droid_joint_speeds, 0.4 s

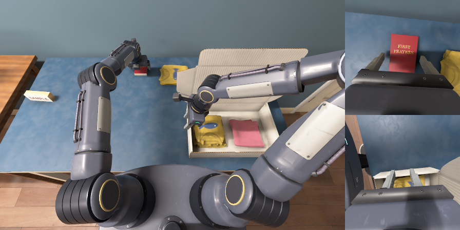R joints 14 33 40 124 -43 39 -31, 351 -61 136, 1 26 -97, 100 -2 0, 41. L joints 3 80 8 32 -36 46 12, 775 194 26, 40 0 -91, 0 -100 0, 100. Torso joints 521. Base. Head 0 60. Camera 40 0 738, 49 0 -87, 0 -100 0

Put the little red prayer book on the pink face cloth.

[0.00, 0.00, 0.00, 0.00, 0.00, 0.00, 0.00, 0.63, 0.01, 0.06, 0.00, -0.07, 0.01, 0.01, -0.02, 0.09, 0.000, 0.000, 0.000, 0.000, 0.00, 0.00]
